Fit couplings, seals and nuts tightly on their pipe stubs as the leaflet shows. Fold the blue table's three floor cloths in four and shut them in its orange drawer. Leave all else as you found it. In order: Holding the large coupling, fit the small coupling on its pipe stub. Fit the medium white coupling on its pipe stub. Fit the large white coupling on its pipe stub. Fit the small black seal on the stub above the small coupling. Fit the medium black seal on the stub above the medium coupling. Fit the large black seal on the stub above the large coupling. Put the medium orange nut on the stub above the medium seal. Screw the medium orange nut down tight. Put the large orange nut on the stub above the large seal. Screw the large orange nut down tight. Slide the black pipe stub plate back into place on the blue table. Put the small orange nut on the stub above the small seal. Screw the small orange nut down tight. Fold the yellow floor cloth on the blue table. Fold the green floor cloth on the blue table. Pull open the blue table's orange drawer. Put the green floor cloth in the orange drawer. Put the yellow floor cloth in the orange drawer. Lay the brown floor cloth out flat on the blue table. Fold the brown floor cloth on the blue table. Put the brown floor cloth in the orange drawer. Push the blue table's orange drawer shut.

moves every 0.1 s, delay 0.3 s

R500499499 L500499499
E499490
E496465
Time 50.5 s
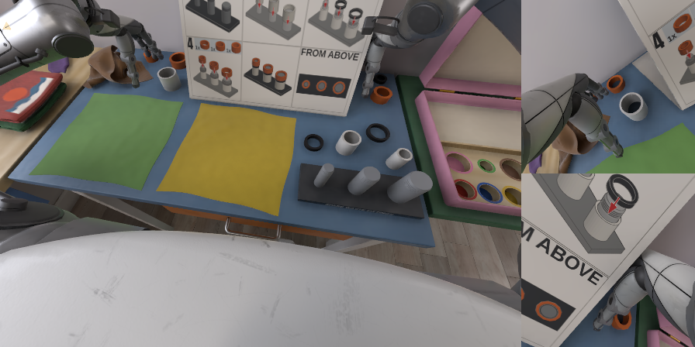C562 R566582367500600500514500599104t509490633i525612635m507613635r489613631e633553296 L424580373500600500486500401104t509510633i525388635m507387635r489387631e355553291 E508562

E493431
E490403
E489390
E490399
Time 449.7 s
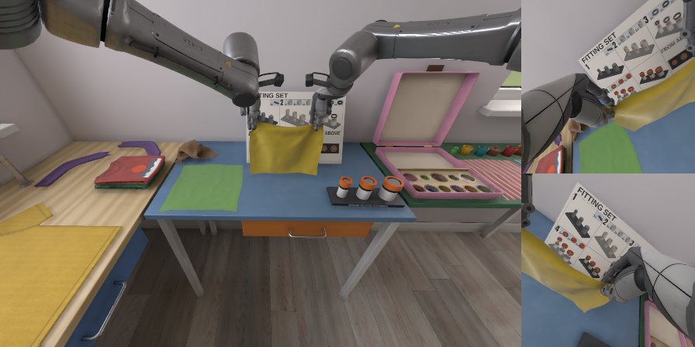C538 R545565397500600500500500600000t518547633i526561635m506559634r489546560e605504309 L493565398500600500499500400000t519448631i529440636m505446633r489453560e430487312 E500538

Rt500507497 Lt504466478
Rt500507497 Lt504466478
Rt500507498 Lt504466478
Rt500507498 Lt504466478
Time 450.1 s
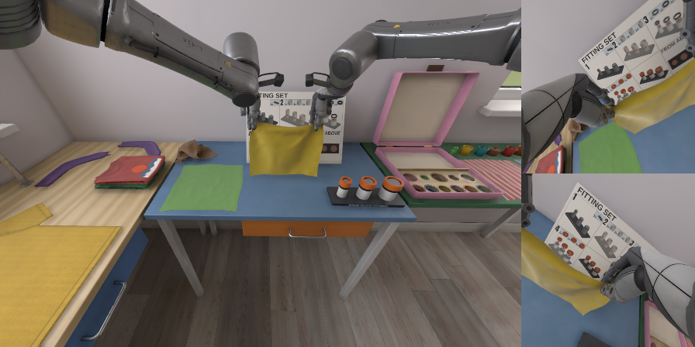C538 R545565397500600500500500600000t518547633i526561635m506559634r489546560e605504309 L493565398500600500499500400000t519448631i529440636m505446633r489453560e430487312 E500538

Rt500507498 Lt504466478
R500500498t500507497 L499500498t504466478
R500505496t500507497 L499505495t504466478
R499511494t500507497 L499510492t504466478
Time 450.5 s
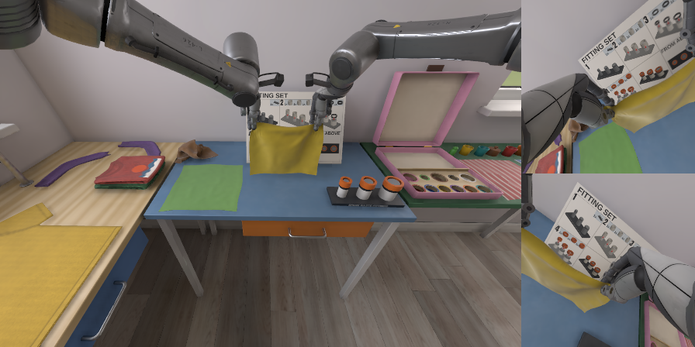C538 R545565397500600500500500600000t518547633i526561635m506559634r489546560e605504309 L493565398500600500499500400000t519448631i529440636m505446633r489453560e430487312 E500538

R499514494t500507498 L499513490t504466478
R499514493t500507498 L499513489t504466478
R499513492t500507498 L499511486t504466478
R499513490t500507497 L499509484t504466478
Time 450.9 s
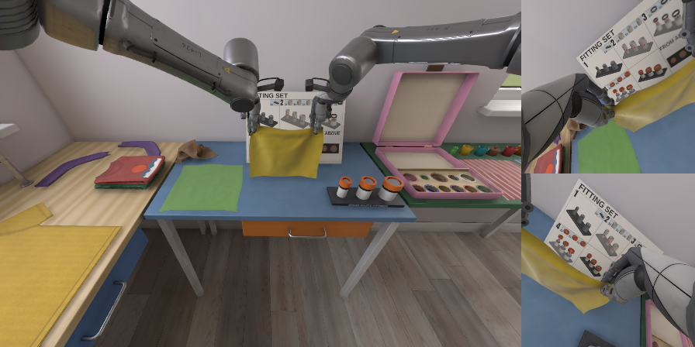C538 R545569396500600500500500600000t518547633i526561635m506559634r489546560e606504308 L493568396500600500499500400000t519448631i529440636m505446633r489453560e429488312 E500538

R500511487t500507497 L500508482t504466478
R500509485t500507497 L500509482t504466478
R499508483t500507498 L499512481t504466478e500500500
R499509483t500507498 L499515481t504466478
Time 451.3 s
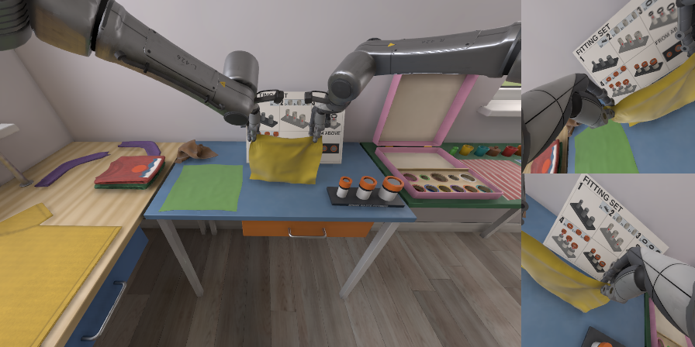C538 R545575393500600500501500600000t518547633i526561635m506559634r489546560e607506308 L493573390500600500499500400000t519448631i529440636m505446633r489453560e427488312 E500538

R499511482t500507498 L499516480t504466478
R499514481t500507497e502499498 L499517481t504466478
R499516480t500507497 L499518481t504466478
R499517480t500507497 L499518480t504466478
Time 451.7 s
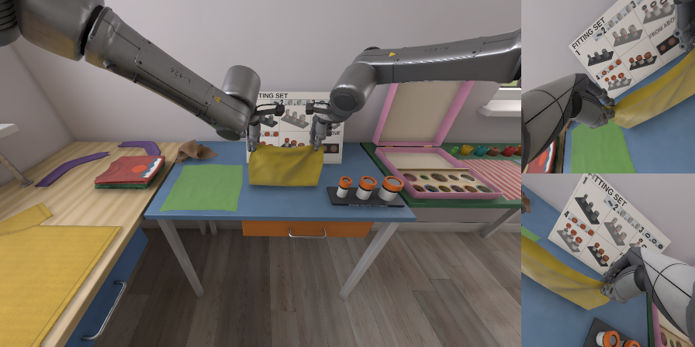C538 R545579387500600500501500600000t518547633i526561635m506559634r489546560e610505306 L493579383500600500499500400000t519448631i529440636m505446633r489453560e426487311 E500538

R499518481t500507498 L499518480t504466478
R499517481t500507498 L499518481t504466478
R500517480t500507498 L499518481t504466478e501508505
R500518480t500507497 L499518481t504466478
